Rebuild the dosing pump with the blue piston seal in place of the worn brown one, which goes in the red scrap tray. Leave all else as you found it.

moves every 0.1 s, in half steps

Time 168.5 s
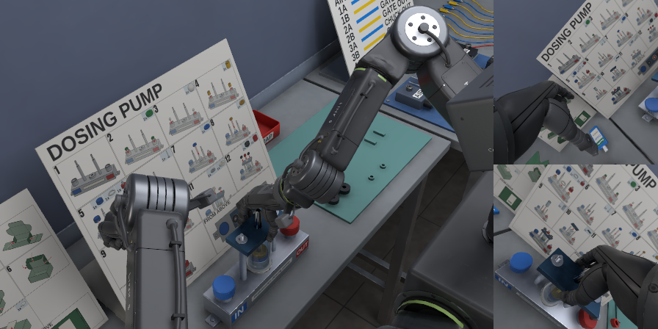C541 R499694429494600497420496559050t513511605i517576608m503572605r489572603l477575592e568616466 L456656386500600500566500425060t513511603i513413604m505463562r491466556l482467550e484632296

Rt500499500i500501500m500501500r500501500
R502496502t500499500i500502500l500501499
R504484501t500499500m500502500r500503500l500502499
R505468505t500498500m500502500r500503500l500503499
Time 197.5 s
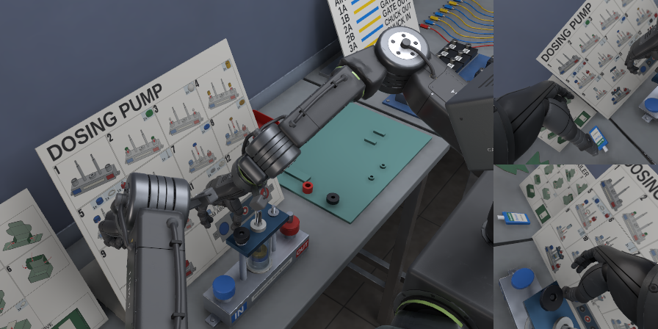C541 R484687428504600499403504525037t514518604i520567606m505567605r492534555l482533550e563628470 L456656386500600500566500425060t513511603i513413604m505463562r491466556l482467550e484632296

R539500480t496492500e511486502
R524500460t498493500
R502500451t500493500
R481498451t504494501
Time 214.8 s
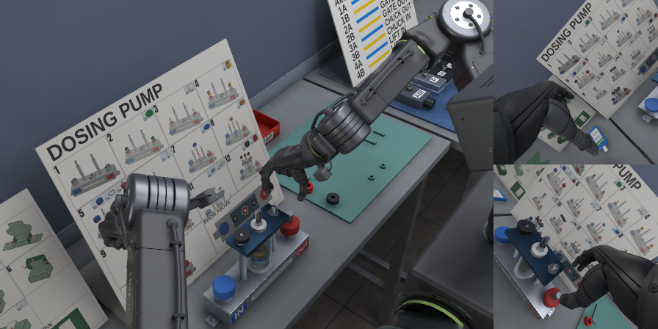C541 R514687448500600499409500541052t513507604i520571605m505572605r492534555l482532550e594621483 L456656386500600500566500425060t513511603i513413604m505463562r491466556l482467550e484632296

R581562593502486500500e617564549
R578570590502486500500e612568538
R576576588502488500500e613582531
R573582585500488500500e611596521
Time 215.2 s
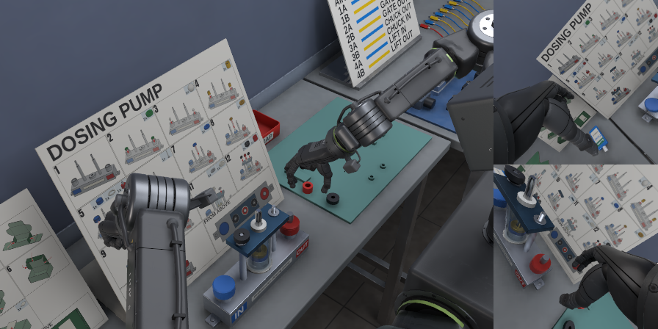C541 R528698464500600500406500534052t513507604i520571605m505572605r492534555l482532550e614633491 L456656386500600500566500425060t513511603i513413604m505463562r491466556l482467550e484632296

R570584581500488500500e604596511
R568584580500488500500e600588499
R564580572502490500500e582570491
R550570555502492500500e557554490
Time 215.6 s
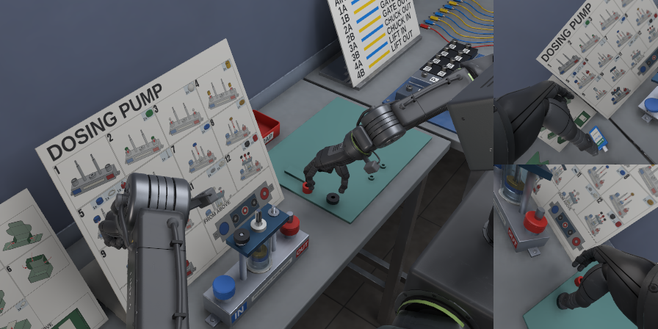C541 R539713477499600499404500527052t513507604i520571605m505572605r492534555l482532550e632648491 L456656386500600500566500425060t513511603i513413604m505463562r491466556l482467550e484632296

R532556536e531542493
R516534517
R506516507
hold
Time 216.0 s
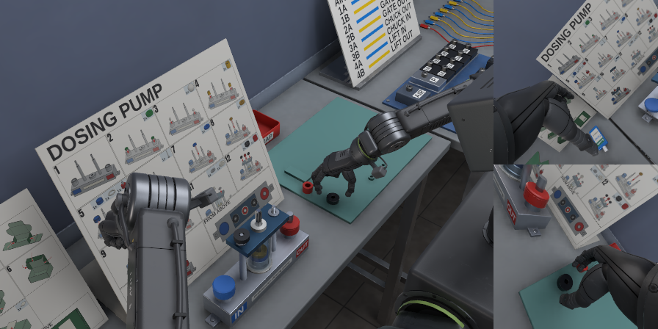C541 R543720482500600500403500525052t513507604i520571605m505572605r492534555l482532550e637653490 L456656386500600500566500425060t513511603i513413604m505463562r491466556l482467550e484632296

R502500500500500500500
R502498498
hold
R502504498t500506500i500495500m501495500
R500512498
R500522498t500506500i500495500m500495500
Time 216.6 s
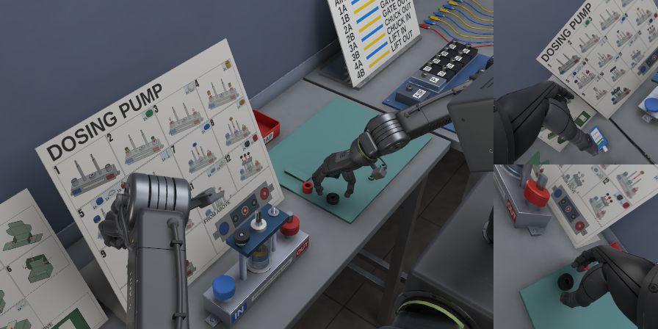C541 R543721482500600500403500525045t513510604i520568605m505569605r492534555l482532550e637654490 L456656386500600500566500425060t513511603i513413604m505463562r491466556l482467550e484632296

R500526498t500505500i500495500m500495500
R502522498t500504500i500495500m500495500
R502512498t500504500i500495500m500495500
Rt500504500i500495500m500495500
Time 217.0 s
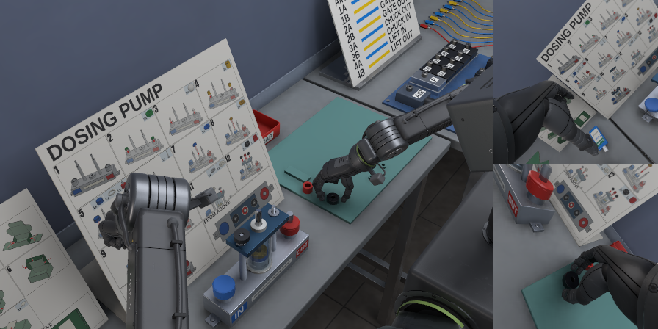C541 R543725482500600500403500525036t513515604i520563605m505564605r492534555l482532550e635655491 L456656386500600500566500425060t513511603i513413604m505463562r491466556l482467550e484632296

Ri500495500m500495500
Rt500503500i500495500m500495500
Rt500503500i500495500m500495500
Rt500504500i500495500m500495500
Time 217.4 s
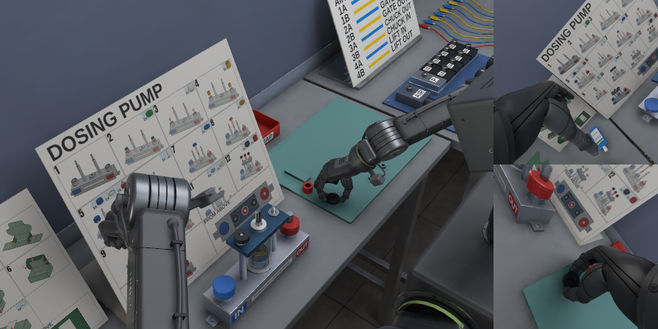C541 R543725482500600500403500525026t513518604i520557605m505558605r492534555l482532550e635655491 L456656386500600500566500425060t513511603i513413604m505463562r491466556l482467550e484632296

Rt500499500i500499500m500494500
Rt500504499i500498499m500498499
Rt501510498i499496499m500497498r500500498l500501499
Rt501516496i499494498m500496497l500500498
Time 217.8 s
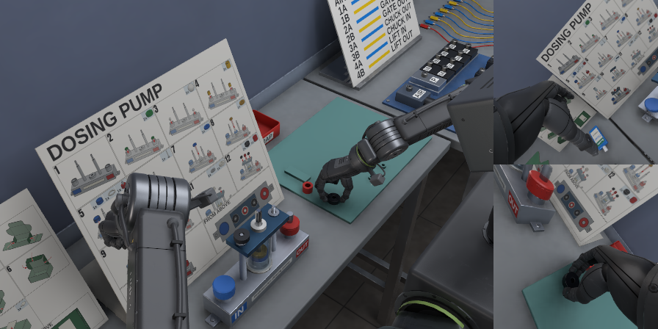C541 R543725482500600500403500525025t513518604i520555605m505556605r492534555l482532550e635655491 L456656386500600500566500425060t513511603i513413604m505463562r491466556l482467550e484632296

Rt501511498i499496499m500496498r500500497l501500498
Rt500511498i499494498m500495498l501500498
Rr500500498l501500498
Rr500500498l500500498
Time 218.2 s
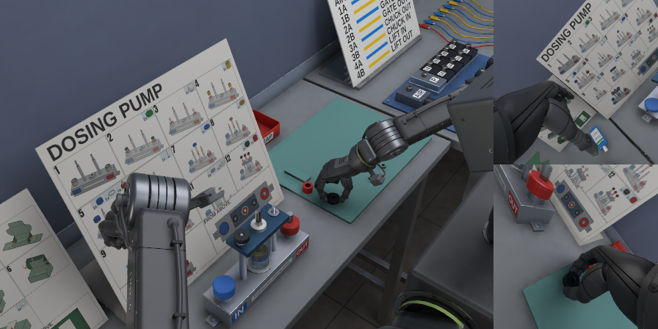C541 R543725482500600500403500525023t513519604i520555605m506556605r492534552l483533547e635655491 L456656386500600500566500425060t513511603i513413604m505463562r491466556l482467550e484632296

Rt501512498r500500498l500500498
R502490500i499494499m499494499r500500498l500500498
R502472500t502513497m499494498r499500498
R494444491r499500498l500501498
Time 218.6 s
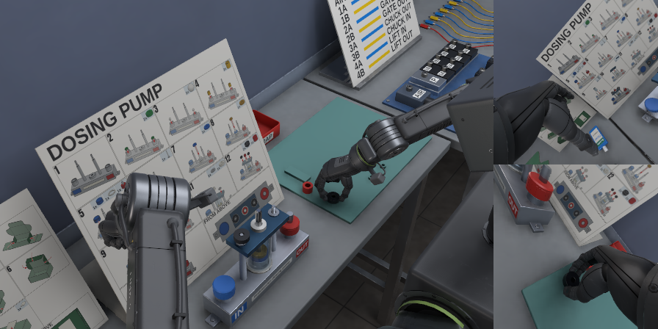C541 R543724482500600500403500525023t513520605i520555605m505556605r492534550l483533545e636655491 L456656386500600500566500425060t513511603i513413604m505463562r491466556l482467550e484632296

R483416479i499493498r500501498
R469398462t501513497
R455394444i499492498r500501499l500501499e449450509
R446396430t500515496m500493498
